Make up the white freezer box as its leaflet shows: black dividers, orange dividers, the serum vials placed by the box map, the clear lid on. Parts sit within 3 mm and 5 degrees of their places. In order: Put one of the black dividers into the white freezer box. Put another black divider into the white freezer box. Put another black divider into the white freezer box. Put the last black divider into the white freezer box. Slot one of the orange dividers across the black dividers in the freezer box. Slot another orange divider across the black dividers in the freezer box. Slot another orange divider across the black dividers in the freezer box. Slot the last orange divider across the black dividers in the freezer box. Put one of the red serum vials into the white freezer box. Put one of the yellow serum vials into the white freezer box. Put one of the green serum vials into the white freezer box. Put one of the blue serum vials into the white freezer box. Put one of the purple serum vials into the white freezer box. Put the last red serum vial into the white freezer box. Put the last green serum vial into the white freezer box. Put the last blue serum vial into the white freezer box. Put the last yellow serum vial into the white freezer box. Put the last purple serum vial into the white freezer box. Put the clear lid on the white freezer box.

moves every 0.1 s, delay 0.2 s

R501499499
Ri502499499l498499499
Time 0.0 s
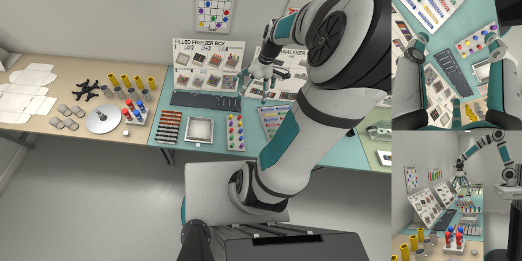C564 R563644379500600500400500494158t500410647i585472647m553573647r447573647l415472647e547530292

Ri510497495l490497495
Ri519494489l481494489
Ri518494489l482494489
Ri516495489l484495489
Ri512496490l488496490
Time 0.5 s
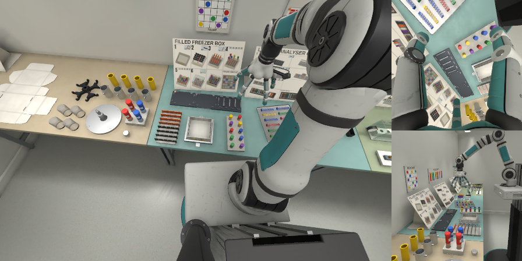C564 R563643379500600500400500494158t500410647i600467639m553573647r447573647l400467639e547530292

Ri507498494l493498494
Ri505499496l495499496
hold
R499499498t500504500m498497500r502497500
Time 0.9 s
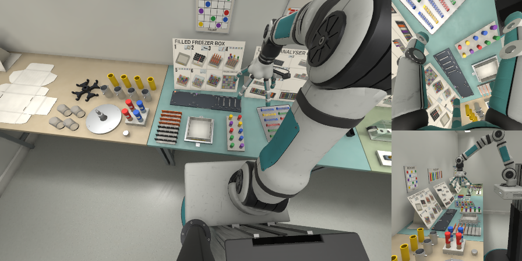C564 R563644379500600500400500494158t500410647i612464629m553573647r447573647l388464629e547530292

R497499498t500507500m496494500r504494500
Rt500510500m494492500r506492500
R499499499t500511500m494491500r506491500
Rt500509500m494491500r506491500
Rt500507500m494491500r506491500
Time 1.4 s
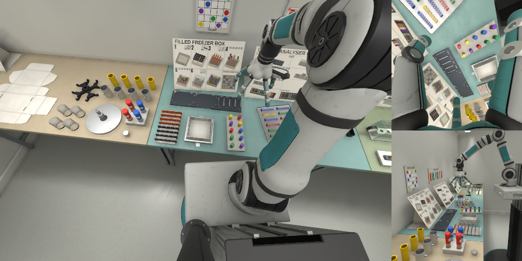C564 R562643378500600500400500494146t500419647i613464629m548566647r452566647l387464629e547530291

Rt500505500m493491500r507491500
Rt500505500m493491500r507491500
Rt500506500m493491500r507491500
R501499498t500507500m493491500r507491500
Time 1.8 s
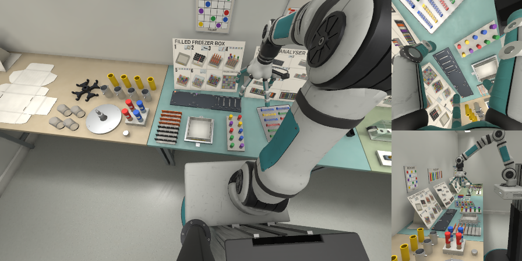C564 R562643379500600500400500494123t500428647i613464629m540555647r460555647l387464629e547530291

Rt500508500m493491500r507491500
R501499498t500508500m493491500r507491500
Rt500509500m493491500r507491500
Rt500509500m493490500r507490500
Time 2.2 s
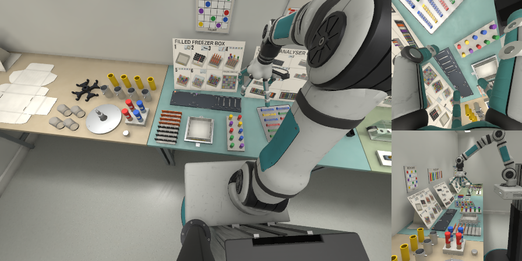C564 R562643378500600500400500494097t500438647i613464629m531543647r469543647l387464629e547530291

Rt500509500m493490500r507490500
Rt500509500m493490500r507490500
Rt500510500m493490500r507490500
Rt500511500m493490500r507490500
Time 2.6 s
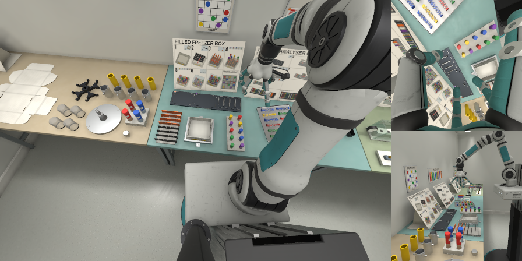C564 R562643378500600500400500494071t500449647i613464629m523532647r477532647l387464629e547530291

Rt500511499m493490499r507490499
Rt500511499m493490499r507490499 B493501500
Rt500511500m493490500r507490500 B479504500
Rt500511500m493490500r507490500 B463507500
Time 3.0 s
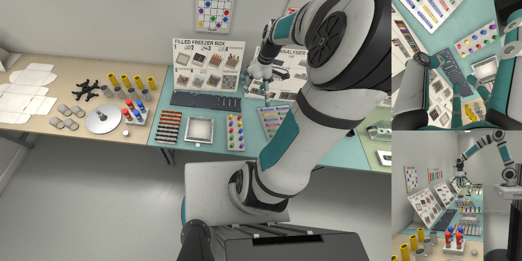C564 R562644378500600499400500494044t500462646i613464629m515521647r485521647l387464629e547530290

Rt500511500m497496500r503496500 B452508500
Rt500511500m497496499r503496499 B449508500
Rt500512500 B453508500
Rt500506499r502498499 B465506500
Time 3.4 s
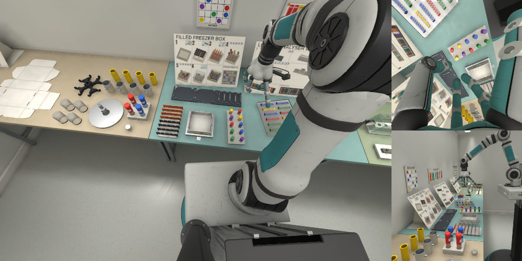C564 R562643378500600500400500494022t500475647i613464629m510513647r490513647l387464629e547530291

Rt500509495i497501503m493491495r507491495l503501503 B482503500
Rt500501500i500499500m500499500r500499500l500499500
Rt500502501r499501501
Ri501499499l499499499
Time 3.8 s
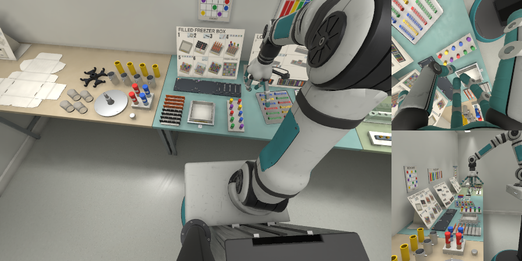C563 R562643379500600500400500494008t500485644i612464630m507508645r493508645l388464630e547530293

Rt500503499m498498499r502498499
Rt500511493i497501503m493491494r507491494l503501503
Rt500501500i500501500m499500500r501499500l500501500
Rt500505498i498501502m497497498r503497498l502501502
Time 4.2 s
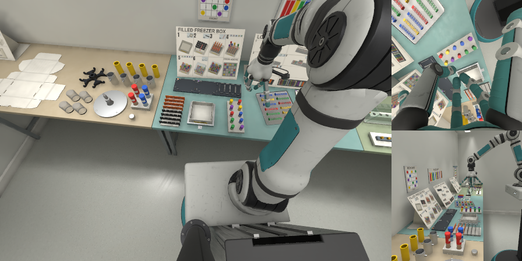C564 R562643378500600500400500494009t500486645i613463629m508509646r493510646l387463629e547530291

Rt500506497i496502504m494496496r506495496l504502504
Rt500496503i503499497m501504502r499504502l497499497
Rt500494504i503499497l497499497
R496501498500502500500
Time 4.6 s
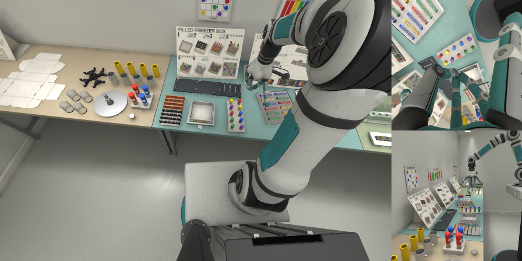C564 R562643378500600500400500494000t500493643i609465633m506506644r494506644l391465633e547530291

R488504497500506500500i503499497r499503501l497499497
R475510497500511500500
R463516496500517500500
R454520494500520500500
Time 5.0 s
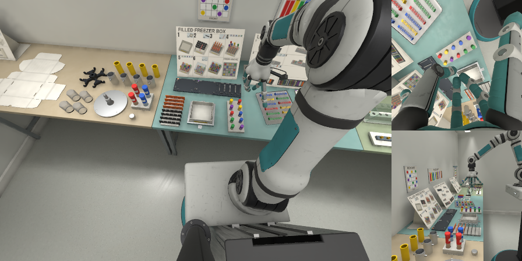C564 R556646378500600500400500503011t500486647i611464631m508511647r492511647l389464631e545530291

R450520494501522500500
R449521493501523501500
R450521493500523501500
R450521494500523501500
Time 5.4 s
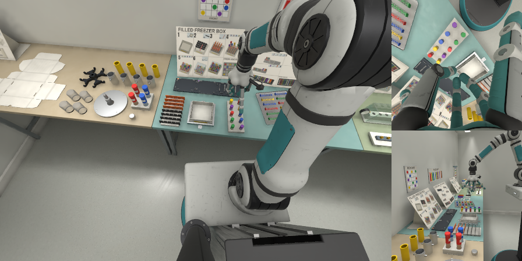C564 R535655376501600500406501534011t500486647i611464631m508511647r492511647l389464631e541531294

R450521495500523501500
R450521494500523501500
R450521494500523501500
R450520494501523501500
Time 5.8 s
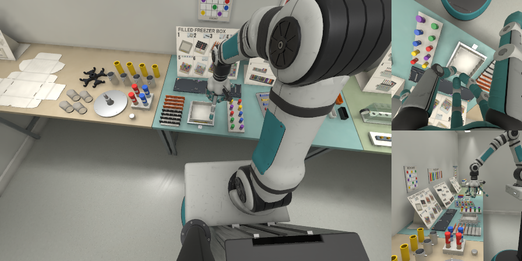C564 R516663373501600499420501560011t500486647i611464631m508511647r492511647l389464631e533534300

R451520494501523501500
R451520494500523501500
R450521495500522501500
R450521494500522501500
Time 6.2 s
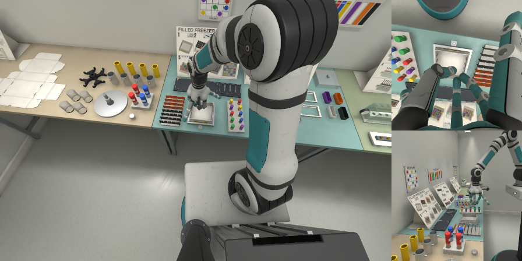C564 R494672371501600500445500584011t500486647i611464631m508511647r492511647l389464631e523539306

R451521494500523501500
R453524494500524501500
R456528495501525501500
R465530496501523501500
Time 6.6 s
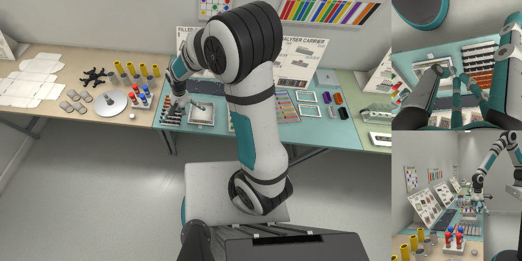C564 R470683368501600500480501598011t500486647i611464631m508511647r492511647l389464631e510546311

R477531497500520501500
R489526498500514501500
R497517498500507501500
R500508499501503501500
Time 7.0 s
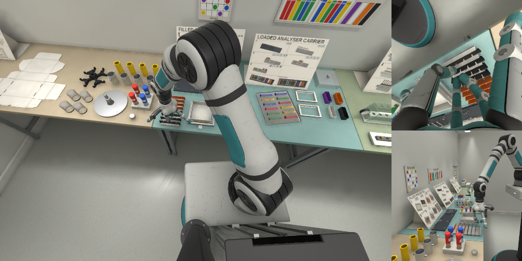C564 R459697367501600500509500600011t500486647i611464631m508511647r492511647l389464631e501556316

hold
R501500499500500500500
hold
hold
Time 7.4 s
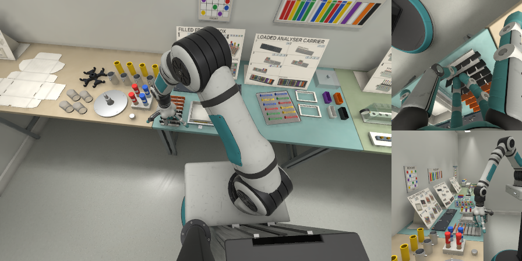C564 R459699367500600500512500599011t500486647i611464631m508511647r492511647l389464631e500557317

hold
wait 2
R501505500500499500500
R500510500t500502500i502499498m499499500r501498500l498499498
R500512500t500505500m497496500r503496500
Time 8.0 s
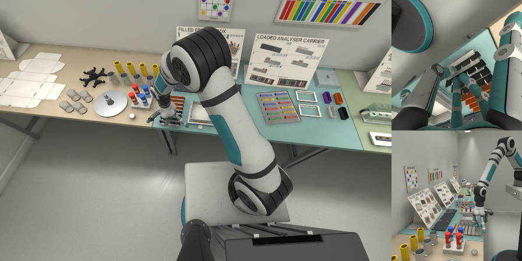C564 R459699367500600500512500599011t500486647i611464631m508511647r492511647l389464631e500558318

R501510499t500505500
Rt500505500m497496500r504495500
Rt500505500m495494502r505494502
R501499499t500502499
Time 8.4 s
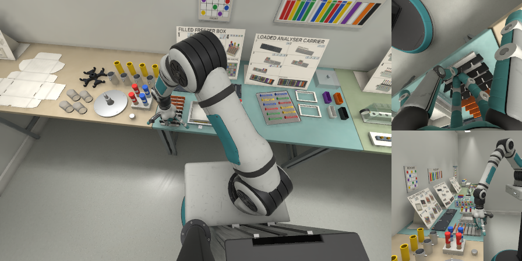C564 R459704367500600500511500599005t500491647i612463630m507508647r493509648l388463630e498561319

Rt500503498i499501501m496497496r504497496l501501501
Ri497501503r504497493l503501503
Ri496501504m497498494l504501504
R501497499t500503498i497501503l503501503
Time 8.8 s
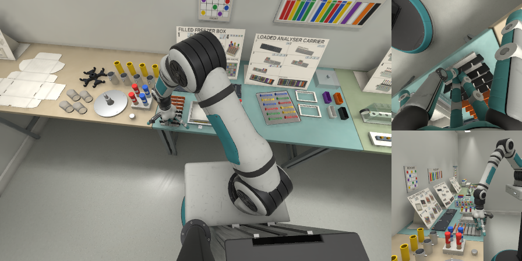C564 R459704367500600500511500599002t500492647i612464631m506506650r494506651l388464631e498561319

R501491499
R503482499500500501500i498501501r503497498l502501501
R512470501501500502500
R523462503
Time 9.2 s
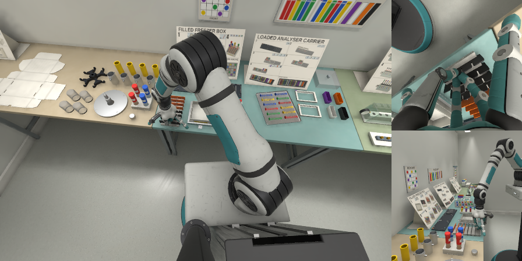C564 R459701367500600500511500599002t500492646i607465635m506507647r494507647l393465635e500558318

R537467506501500502500
R548479508501500502500i503499497l497499497
R554489508501500502500
R555495508501500501500
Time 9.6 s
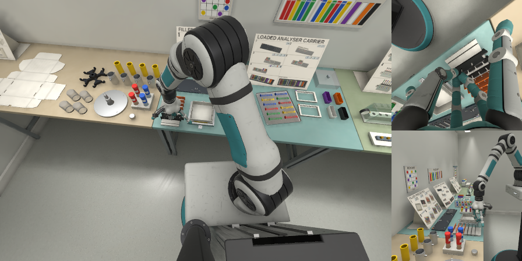C564 R473688370497600502511499599002t500492646i602467638m506507647r493507647l398467638e511548314

R555498508501500501500
R552500509501500501500
R545504507501500501500
R535508505
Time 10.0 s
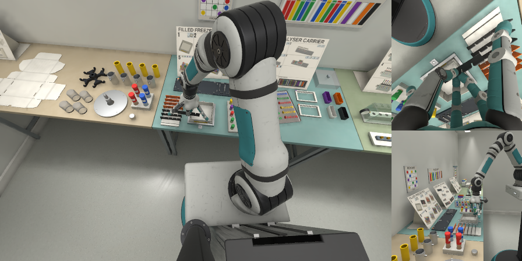C564 R493687374494600503511498599002t500492646i602467639m506507647r493507647l398467639e523544315

R521510502501500500500
R509509500
R502506499
hold
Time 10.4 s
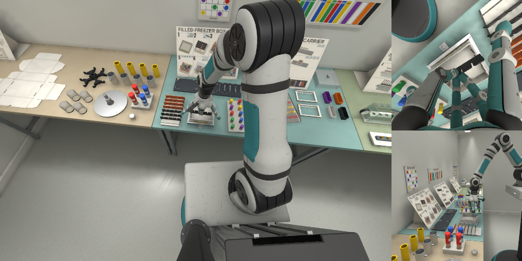C564 R505691376493600504511497599002t500492646i602467639m506507647r493507647l398467639e527545318

hold
hold
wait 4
R501500499499501500500
R500502499498501499500
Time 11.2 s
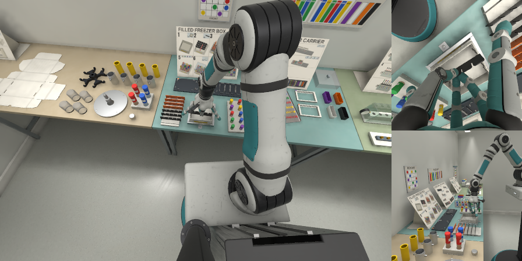C564 R505692376493600504511497599002t500492646i602467639m506507647r493507647l398467639e526546318

R501504499498501499500
R503506499
R504506499
R503506499500500499500
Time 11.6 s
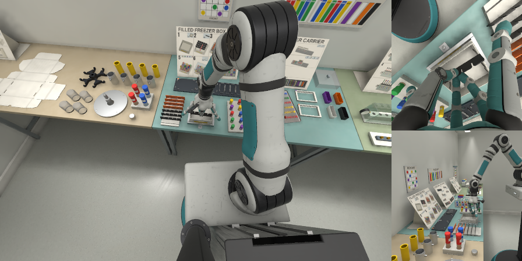C564 R505694376495600502512499599002t500492646i602467639m506507647r493507647l398467639e526547320

R500507499500500497500
R497510499499500495500
R497512499499500495500
R499511500
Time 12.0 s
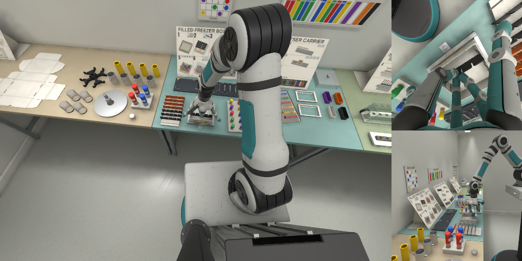C564 R505698376499600501512499599002t500492646i602467639m506507647r493507647l398467639e524550322

R501509499
R501505499
R501502499
hold
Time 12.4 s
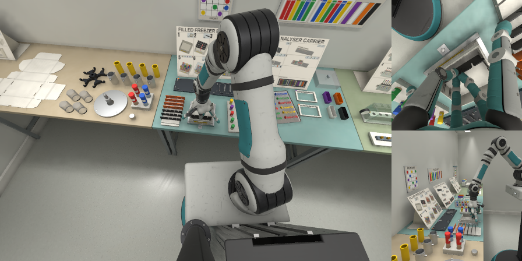C564 R505702376501600500512499599002t500492646i602467639m506507647r493507647l398467639e522553325

hold
R501500499t500502499i504499497m498498498r502498498l496499497
Rt500501500i501499499m499499500r501499500l499499499
Rt500499500i501500500m500501500r500501500l499500500
Rr500501500
